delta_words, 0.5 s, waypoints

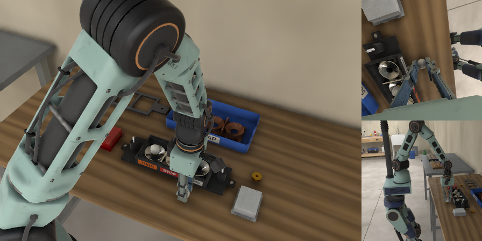R 43 756 540, -1 100 1, -38 0 -92, 24. Base. Camera 1660, 3 68 73, 100 -4 0

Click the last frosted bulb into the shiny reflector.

R right 3 up 75 away 5 tipaway 0 close 23 B500500500
